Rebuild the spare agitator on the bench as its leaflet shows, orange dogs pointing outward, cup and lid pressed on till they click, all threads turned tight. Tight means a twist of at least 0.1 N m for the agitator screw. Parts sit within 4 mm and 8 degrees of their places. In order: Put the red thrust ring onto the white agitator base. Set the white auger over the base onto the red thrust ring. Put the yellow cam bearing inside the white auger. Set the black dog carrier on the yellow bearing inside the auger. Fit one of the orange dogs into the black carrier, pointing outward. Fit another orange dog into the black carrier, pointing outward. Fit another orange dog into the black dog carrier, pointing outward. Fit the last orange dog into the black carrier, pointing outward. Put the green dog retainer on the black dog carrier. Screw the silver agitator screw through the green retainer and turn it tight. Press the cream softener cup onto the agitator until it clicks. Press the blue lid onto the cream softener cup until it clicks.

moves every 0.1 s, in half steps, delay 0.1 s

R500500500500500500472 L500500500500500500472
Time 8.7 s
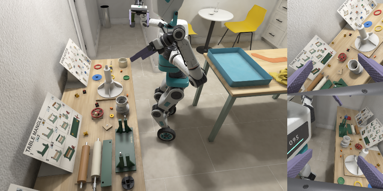C544 R488639599502554416401493493128e505666693 L487632465422562509542541581128e575655450

R494506512505508493500 L485506507502498499500
R486518534515518483500 L461518515503496495500
R473532560527532473500 L433530525508492491500
R462542581535548464500 L409542534510490487500
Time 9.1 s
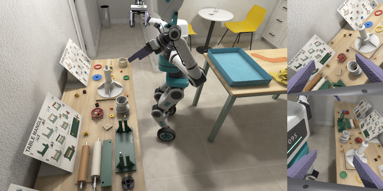C544 R486642604499560420400502502100e507664695 L481634467424564509541538583105e574654450

R458546592537560463500 L400550544510488487500
R458548595537564466500e540452535 L401552553512486486500e411472478
R458548595533568471500 L408552561513482484500
R458544595533572477500e548452531 L414554568512482483500
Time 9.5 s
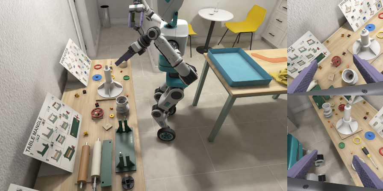C544 R477652624487581443415521549100e514654702 L460645477431572507536526590100e559647445

R458544595529572482500e548456528 L423554577512480483500
R459540594525572490500e539470520 L434554581513478484500e325546521
R459540594522574495500e532480515 L443554589512478483500e337540540
R459540596521576501500e528486513 L452552597512478480500e357524555
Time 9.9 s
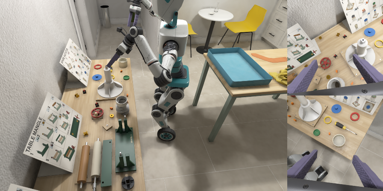C544 R467661645473592473458514590100e524646708 L443658494441580504524513596100e524651446

R461538595518576506500e515496506 L461550602512476480500e385502558
R460536591514574512500e517506509 L468550602511476481500e414480556
R467530577511562514500 L479542586509478485500e439472546
R479520555508542514500 L487528561505484491500e462476530
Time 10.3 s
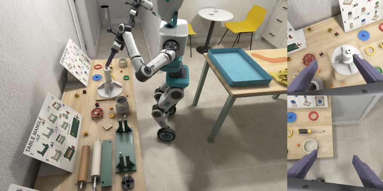C544 R459670666462592503513502599100e529645711 L435669516453588501507503600100e497652459

R488510530505524509500 L493516533503492495500e481482518
R495504509502510503500 L497506512
R498500501 L500502503
hold
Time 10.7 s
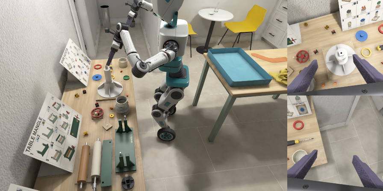C544 R456672672458590513529500596100e531646711 L434672522456590500501501600100e492648464

hold
B500500502
B500500506
B500500513
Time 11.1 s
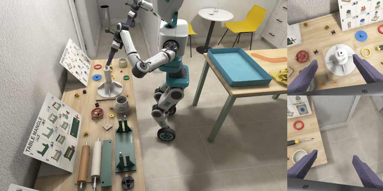C544 R456672671458590512528500596100e530646711 L434672522456590500501500600100e492648463

B500500521
R500500497 B500500528
L500500497 B500500534
R499500498 B500500541
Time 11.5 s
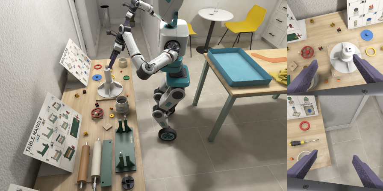C544 R450672663457590509521500598100e522646709 L438672513456590497494500600100e499649459

L502500499 B500500547
B500500552
B500500558
B500500563
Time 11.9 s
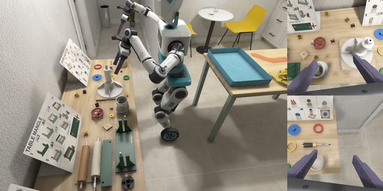C544 R438672645457590503506500600100e504646701 L450672494457590490479500598100e517649451

R500500497 B500500567
B500500571
L502500499 B500500574
B500500577
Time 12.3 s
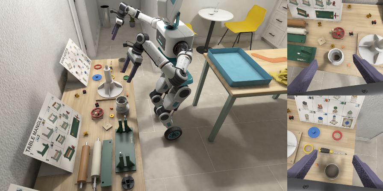C544 R427672616457590494485500599100e480646686 L471672472460590482459500591100e544649444

B500500579
B500500581
L500500500500498500500 B500500582
B500500582
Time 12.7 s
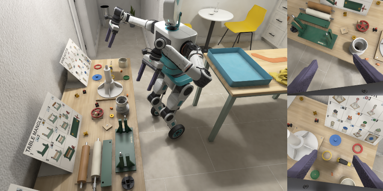C544 R422672581460590483461500592100e457646662 L500672452466590472437500578100e578649443

B500500581
B500500581
B500500580
B500500577
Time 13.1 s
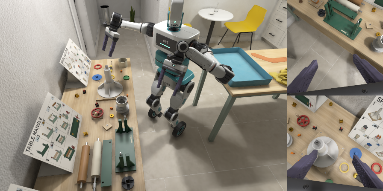C544 R426672545465590474439500579100e439646632 L534672440474590464419500559100e612649450

B500500574
B500500571
B500500568
B500500563
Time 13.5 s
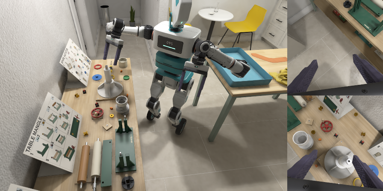C544 R439672511473590466421500562100e429646595 L570672436484590459407500537100e646649469

B500500558
B500500553
R498500501 B500500548
B500500542
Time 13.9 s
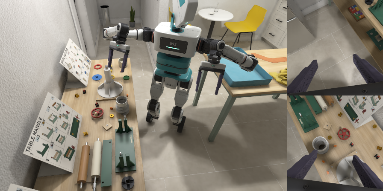C544 R451672493478590462413500549100e428646577 L592672439490590457403500523100e660649481

L497500500 B500500535
B500500528
R498500501 B500500522
B500500515
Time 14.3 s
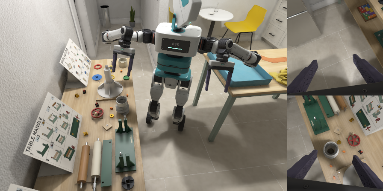C544 R460672482482590460408500540100e429646562 L605672442495590456401500512100e670649492

R498500501 L497500500500502500500 B500500508
B503500502
B513500500
B526500500
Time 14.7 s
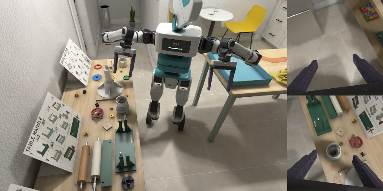C544 R462672480483590459407500538100e430646557 L608672442495590456401500511100e673649495

B539500501
B549500501
B556500501
B560500501
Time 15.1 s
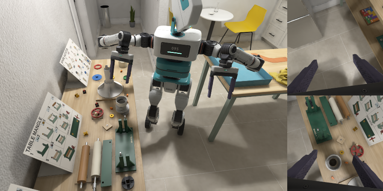C544 R456672458483590459407500538100e424646536 L603672421495590456401500511100e667649473

B560500501
B558500501
B552500501
B543500501
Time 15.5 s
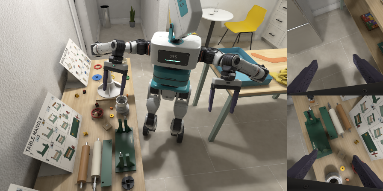C544 R451672435484590460407500537100e419646516 L597672399495590456401500511100e663649454

B532500501
B520500500
hold
B500500496
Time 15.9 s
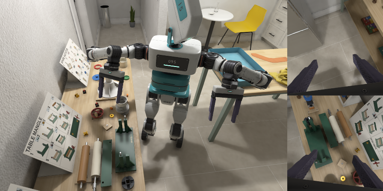C544 R448672422484590460407500537100e416646501 L595672386495590456401500511100e659649439

B498500488
B500500480
R497500500 B501500472
R498500501 B501500465
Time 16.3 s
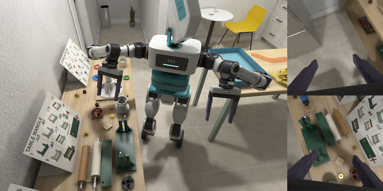C544 R444672428482590460409500541100e415646505 L589672385493590456401500515100e656649436

B500500458
L498500501 B500500451
L497500500 B500500445
B500500439
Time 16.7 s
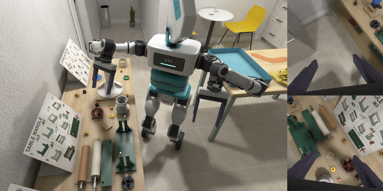C544 R430672446476590464417500555100e414646529 L566672381487590458405500531100e640649419

R498500501 B500500434
B500500430
B500500426
B500500423
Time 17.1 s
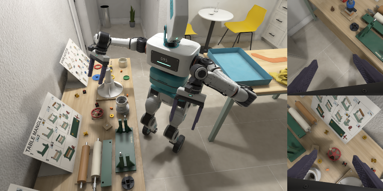C544 R418672470469590469428500570100e417646551 L539672380479590461412500548100e622649406

B500500421
B500500420
B500500419
R501500502 B500500419
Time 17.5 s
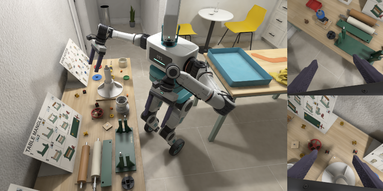C544 R409672504463590477448500585100e428646582 L505672388470590468427500568100e592649392

L498500501 B500500420
B500500422
B500500424
B500500427
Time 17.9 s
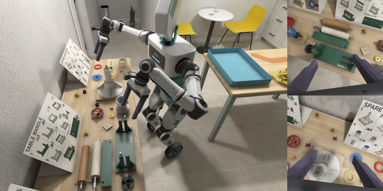C544 R409672540458590487470500595100e446646611 L473672403463590476445500584100e558649386

B500500431
L502498499 B500500436
R499500498 B500500441
B500500447
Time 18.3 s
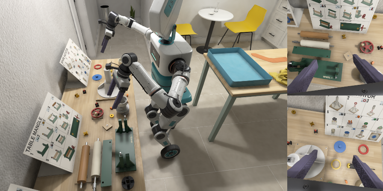C544 R416672569456590496491500600100e468646632 L450672422459590484464500593100e528649388

B500500453
B500500459
B500500466
L502500499 B500500474
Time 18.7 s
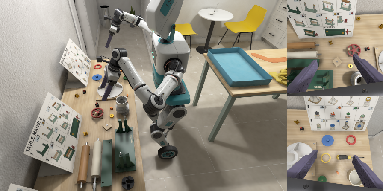C544 R423672587456590502505500600100e485646643 L437672437457590490477500597100e509648393

R499500498 B500500482
R499500496 L500502497 B500500490
L500502497
hold
